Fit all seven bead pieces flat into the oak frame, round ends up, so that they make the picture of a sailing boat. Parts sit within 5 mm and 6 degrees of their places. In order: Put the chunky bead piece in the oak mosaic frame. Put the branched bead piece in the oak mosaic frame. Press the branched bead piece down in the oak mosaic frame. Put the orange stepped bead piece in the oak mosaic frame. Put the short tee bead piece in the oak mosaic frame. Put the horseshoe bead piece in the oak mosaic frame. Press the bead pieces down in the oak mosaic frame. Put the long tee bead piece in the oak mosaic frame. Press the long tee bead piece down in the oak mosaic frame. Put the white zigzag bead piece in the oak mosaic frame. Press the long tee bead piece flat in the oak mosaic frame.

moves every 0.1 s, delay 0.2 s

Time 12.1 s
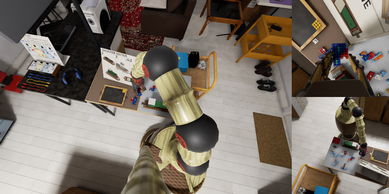C569 R485726352501600500574500567058e514569302

R441500494500485501500
R441500494500485501500
R442500494500485501500
R442499494500485501500
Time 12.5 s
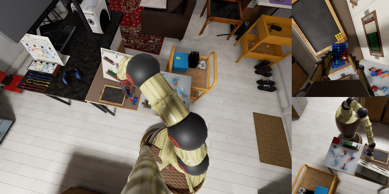C569 R461727350501600500558500581058e501574299

R441499495500485502500
R441500495501485502500
R443501495501485501500
R448503495501487501500
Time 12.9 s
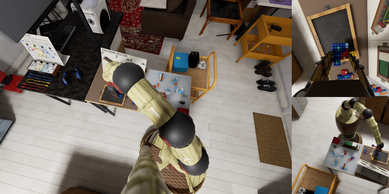C569 R437728349500600500539500592058e489581296

R455504495500489501500
R466507496
R475507497
R486508497500500501500
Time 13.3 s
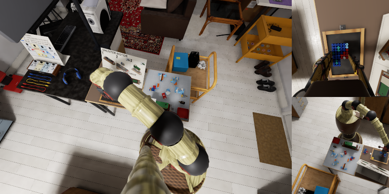C569 R417730347501600500523500597058e479591294

R494506499
R499503499
R500500499
hold
